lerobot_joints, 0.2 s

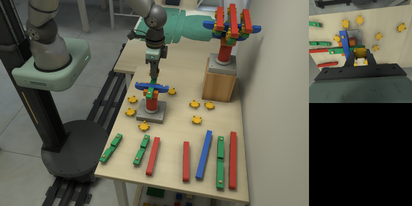R joints 8 23 2 109 -1 48 -7, 512 -53 933, 0 0 -100, -2 100 0, 33. Torso joints 486. Base. Camera 663 -810 1524, -14 70 -70, 98 20 1
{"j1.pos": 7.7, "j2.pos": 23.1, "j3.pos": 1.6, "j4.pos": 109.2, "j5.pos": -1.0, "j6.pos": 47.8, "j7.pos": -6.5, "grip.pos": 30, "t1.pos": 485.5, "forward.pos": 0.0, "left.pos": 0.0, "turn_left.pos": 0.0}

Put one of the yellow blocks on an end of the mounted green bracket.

{"j1.pos": 7.7, "j2.pos": 23.8, "j3.pos": 1.6, "j4.pos": 109.6, "j5.pos": -1.0, "j6.pos": 46.6, "j7.pos": -6.5, "grip.pos": 21, "t1.pos": 485.6, "forward.pos": 0.0, "left.pos": 0.0, "turn_left.pos": 0.0}
